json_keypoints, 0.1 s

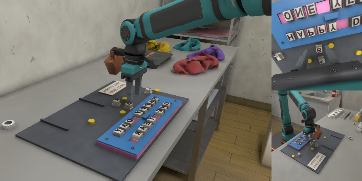R 641 -86 71, -1 0 -100, -23 97 0, 49. Camera 116 527 437, 59 -70 -40, -75 -66 4
{"arm": {"points": [641.6, -85.6, 190.7, 648.7, -119.4, 70.6, 633.1, -51.9, 70.7]}}

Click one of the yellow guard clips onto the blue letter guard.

{"arm": {"points": [701.0, -112.4, 179.1, 708.7, -146.5, 59.1, 693.1, -78.9, 59.0]}}
